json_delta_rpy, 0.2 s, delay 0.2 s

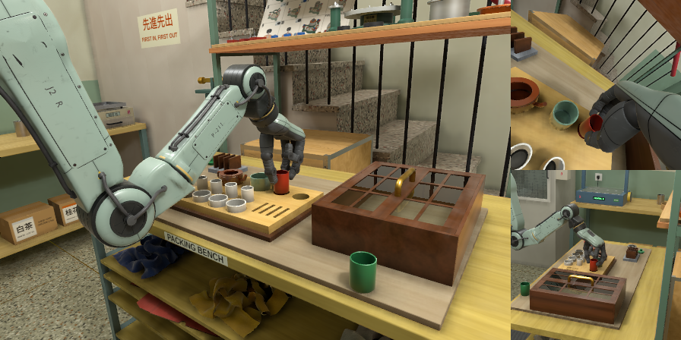R 583 -135 89, 0 0 -100, 97 -25 0, 32, tips 19 30 149, 31 80 150, 8 81 150, -14 52 67. Base. Camera -151 -499 351, 82 49 -29, 50 -87 -5

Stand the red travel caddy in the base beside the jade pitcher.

{"arm": {"position": {"x": 0.2, "y": -0.2, "z": -8.7}, "grip": 0.15}}
